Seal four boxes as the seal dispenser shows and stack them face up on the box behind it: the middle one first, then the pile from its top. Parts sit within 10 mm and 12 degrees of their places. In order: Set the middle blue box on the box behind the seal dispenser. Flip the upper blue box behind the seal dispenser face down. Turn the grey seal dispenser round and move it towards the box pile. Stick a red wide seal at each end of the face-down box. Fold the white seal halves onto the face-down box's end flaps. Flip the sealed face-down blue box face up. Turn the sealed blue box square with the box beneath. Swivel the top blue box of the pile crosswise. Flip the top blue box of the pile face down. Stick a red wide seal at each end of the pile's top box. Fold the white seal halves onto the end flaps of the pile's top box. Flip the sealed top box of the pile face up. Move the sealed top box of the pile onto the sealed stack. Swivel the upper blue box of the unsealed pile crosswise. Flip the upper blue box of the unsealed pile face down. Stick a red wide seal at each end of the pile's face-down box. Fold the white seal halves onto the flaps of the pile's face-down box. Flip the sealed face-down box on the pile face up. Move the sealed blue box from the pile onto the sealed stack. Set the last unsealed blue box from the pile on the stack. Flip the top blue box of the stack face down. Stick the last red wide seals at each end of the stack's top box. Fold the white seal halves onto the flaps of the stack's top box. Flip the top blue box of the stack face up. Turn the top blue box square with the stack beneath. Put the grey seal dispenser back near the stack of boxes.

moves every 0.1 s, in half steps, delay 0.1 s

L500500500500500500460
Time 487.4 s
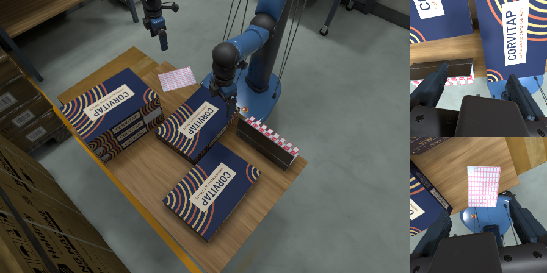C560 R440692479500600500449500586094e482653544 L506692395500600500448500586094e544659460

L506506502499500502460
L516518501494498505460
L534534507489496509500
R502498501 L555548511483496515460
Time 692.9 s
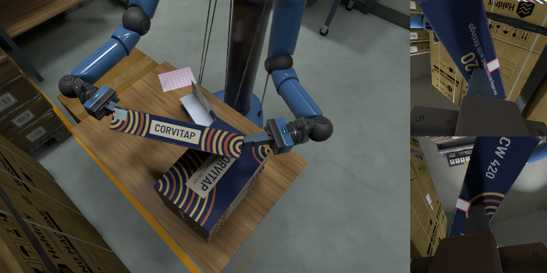C560 R435662359586504449551496586000e431649454 L519664340403501477523506403000e558675432

R521510473534510497500 L512508511533484494500
R521514476534510497500 L512510511533484494500
R522516479533510498500 L511510512533486494500
R522518479533508501500 L510512510533486491500
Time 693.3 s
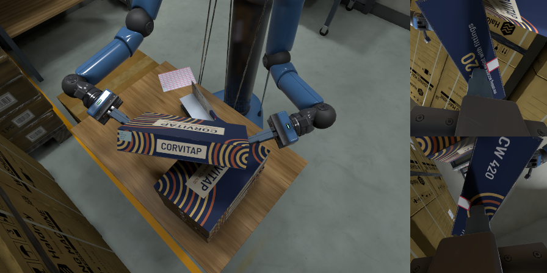C560 R438666352581518444559471575000e433650453 L523667342407516466537531413000e557676438

R524520480535508502500 L510516510533484491500
R525522481534508504500 L510518510533484494500
R527524485533508505500 L510520510533484494500
R528526488534506507500 L510524510533484491500
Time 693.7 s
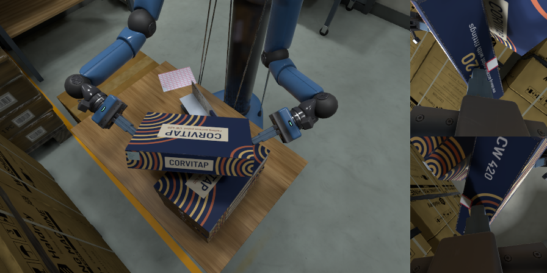C560 R441671349577534445564456563000e436649450 L527671344413529461549547427000e556676441

R526528491533506508500 L509528508533486491500
R527530492533506508500 L508530510533486491500
R529530493532504510500 L508532510533486491500
R529530496532504510500 L508532510531488490500
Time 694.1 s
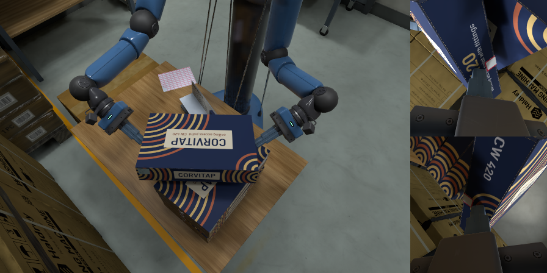C560 R444679347570553452571447546000e438646446 L530678345421547460562558447000e556676442

R529530500529504510500 L508532510531490490500
R526528501520500506500 L503530507522492493500
R519524501511498502500 L497526505511496498500
R513514502 L494518505
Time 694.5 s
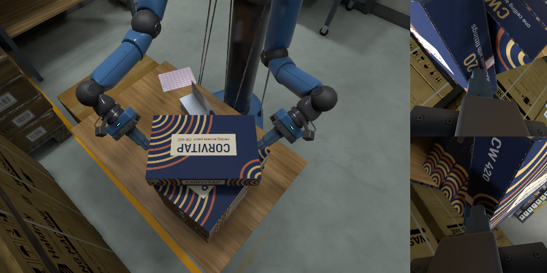C560 R447686346564566461577445534000e440644443 L533686347428560464570562464000e556676441

R507504500 L496506502
R497500501 L506500502
R488496499 L516496501
R481492499501500498500 L522494500
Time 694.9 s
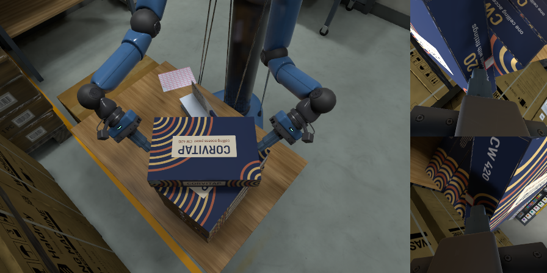C560 R446687346565566462576445534000e439642442 L535687347428560464569562464000e556676441

R483490500 L519492501
R488492499 L510494500
R494496501 L503496499
hold
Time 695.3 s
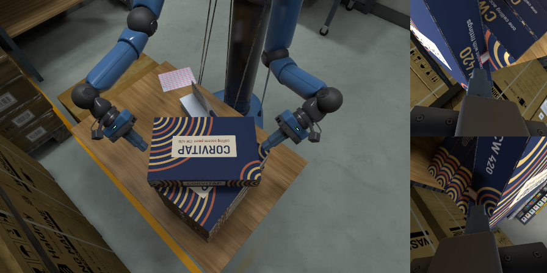C560 R443686346565566462576444533000e438640441 L538686347428559465569563464000e556676440

hold
hold
hold
R499488502497496508500 L502494487498506496500
R501474503494490515500 L506486470495512494500
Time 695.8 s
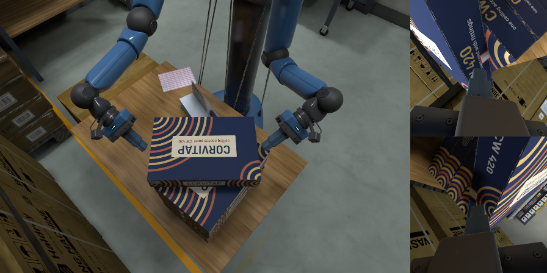C560 R443685346564567462577446535000e438641441 L538685346428560466569562463000e557676438

R505458506490480525500 L509478445491520489500
R513450509485472533500 L506470424489528485500
R526456511482468541500 L499466414490534483500
R539470517480468542500 L491468414488538482500
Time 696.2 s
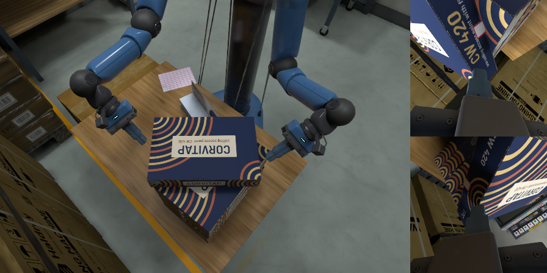C560 R446675348553577465579470554000e443644442 L539680331428565475565551445000e562672417

R553484522480466542500 L477472421490542483500
R563494529483464542500 L462476432491542484500
R568498535483464542500 L445484443491544484500
R571500542483464542500 L432494453493546485500
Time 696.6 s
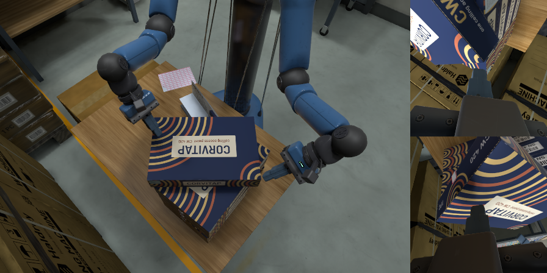C560 R459673354535587465565504576000e454652447 L530675315431572494548540422000e561660393

R574502548484464540500 L419504466495548487500
R575502554484464540500 L409508476496548488500
R573504563484462540500 L401508485496550488500
R572506569487462540500 L401506492495552489500
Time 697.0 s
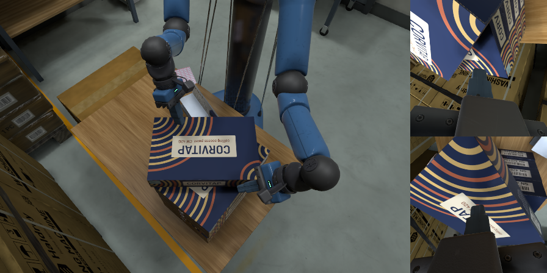C560 R475674366516591461536531588000e467662458 L511676309441579517519534408000e551647377

R568508574488464538500 L404502502497550491500
R561512574488466535500 L413496506497546491500
R544510557492474526500 L435496506497534493500
R527506535495484514500 L461496504498522496500
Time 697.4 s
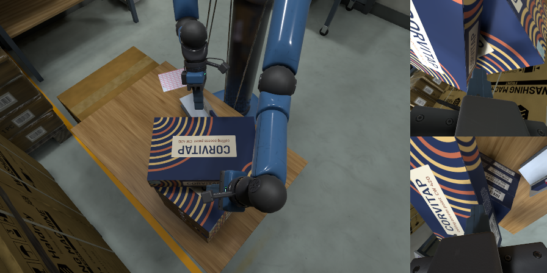C560 R488676381503590456504544590000e474669471 L492676310455583534488532406000e537632368

R513504516498492506500 L483498500
L496500499500502500500
hold
hold
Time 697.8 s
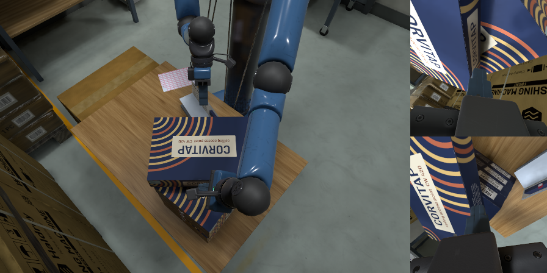C560 R490676383502589455500545589000e475670474 L490676310457583535484532407000e535629367

hold
hold
hold
L499498502
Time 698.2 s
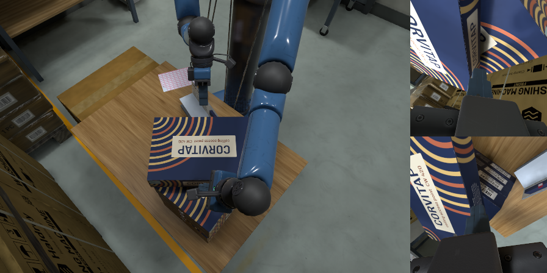C560 R489676383502589455500545589000e475670474 L490676310457583535485532406000e535629367

R502500501
hold
hold
hold
R499510497 L502512504
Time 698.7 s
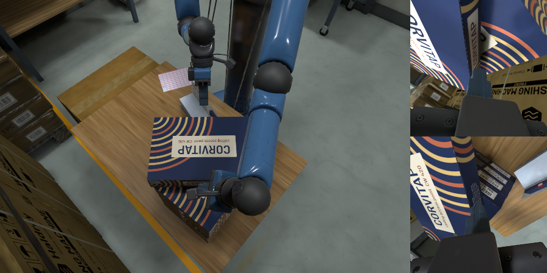C560 R490676383502589455500545589000e475670474 L490676310457583535485532406000e535630367

R500526490 L503526507498500499500
R500542483 L503544514
R500552478 L500552522
R499544477 L500544524
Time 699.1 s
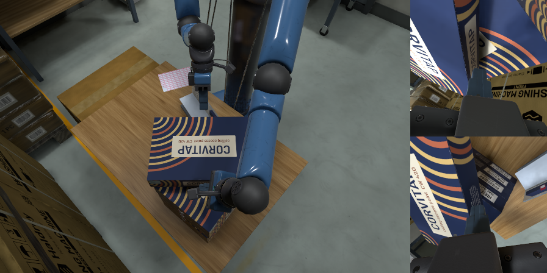C560 R490683380502589455500545589000e474670475 L490683312457583535485531406000e536635370

R499526477 L500528524
R502510480 L500512522
R501500484 L500500517
R501490488497498501500 L501492513502500501500
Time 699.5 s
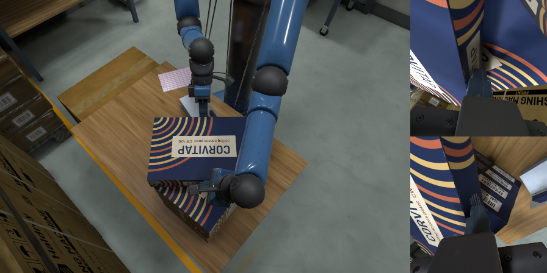C560 R489689376502590456500544590000e474669473 L490688317457584534485530406000e536641374

R499484487497494501500 L505486511504498501500
R491480482493486500500 L517484504509490501500
R484482477487476498500 L530488502512480501500
R480486472484468499500 L540494501513474502500
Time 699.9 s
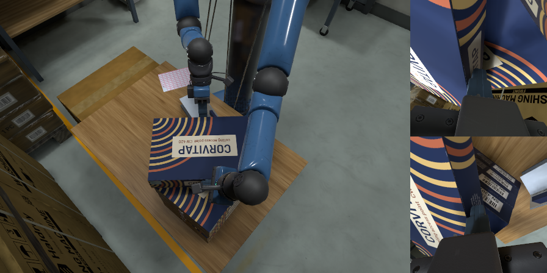C560 R488687375505589456493545589000e473669472 L493686316455583532492532406000e539643375

R478490468482466498500 L542498502515472503500
R479490464482464495500 L544500503514472505500
R482490463482464495500 L543500505514472505500
R483490461483464493500 L540500508514472507500
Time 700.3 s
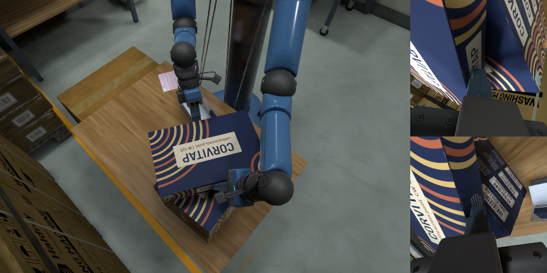C560 R483687369520585451472553580000e468669471 L503686314446580527512539409000e546647377

R484490460483464493500 L538500509514472507500
R488490458484464491500 L535498512514474507500
R488492458484464491500 L536498515513474509500
R491492457484466489500 L533500515512472511500
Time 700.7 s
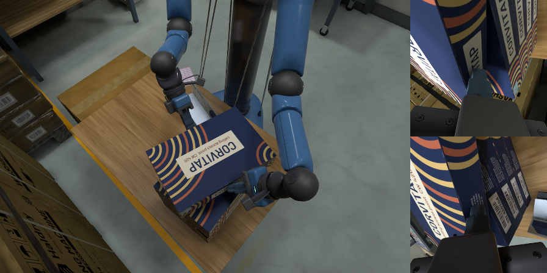C560 R479687362537579452455561565000e463666465 L512686314438576520530547417000e553652382

R493492457485466487500 L529500518510474510500
R498496464488472489500 L520504516509480508500
R501502474490480493500 L513510514507486507500
R506506485 L505512511504494505500
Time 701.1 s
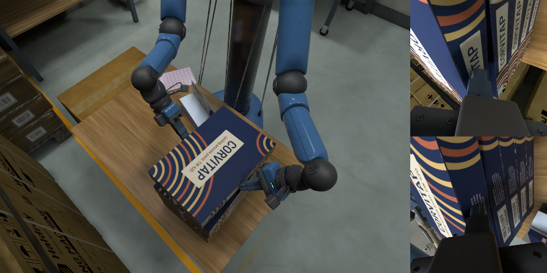C560 R476688355553573456447569549000e458661457 L519687316431571512542553427000e557657388

R506504495 L497510508
R502502501 L499504502
R495500507498498499500 L505500496
R489488512 L510488492
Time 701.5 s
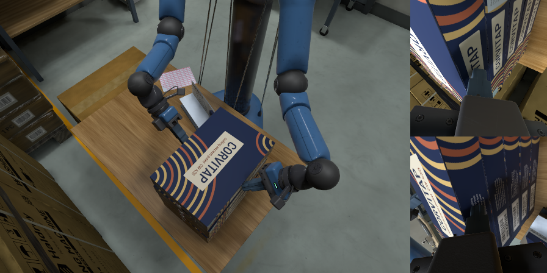C560 R475689354555571456446570546000e458661457 L521689316430570512543555428000e558657388

R486474513 L512474489
R489466509 L511466491
R494468505 L508468496
R499480502 L504480498
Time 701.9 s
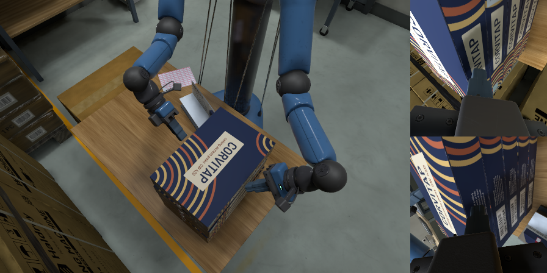C560 R473684356555571456446571546000e457661458 L523684314429570512542555428000e559655385

L500494500
R500498500
hold
R499500502 L500498500
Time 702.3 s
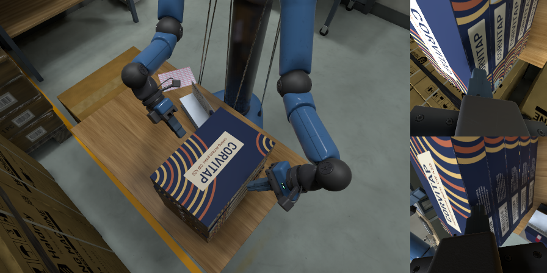C560 R473682356555571456446571546000e457661458 L523682314429570512542555428000e559655385

R494508513498496506500 L501494498499498502500
R485518529496490512500 L505488496501496503500
R473530554495480521500 L509480494499494502500
R462542576496472531500 L512470489497494501500
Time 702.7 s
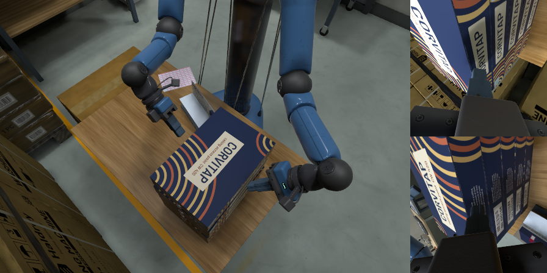C560 R470685361553574458439568541000e457663462 L524681313428569511543556429000e560655385

R454548588497466537500 L514468487496494502500
R450548594498464538500 L514468487498494503500
R449548599498462538500 L514472487498494503500
R451546600499460536500 L514476487496494502500
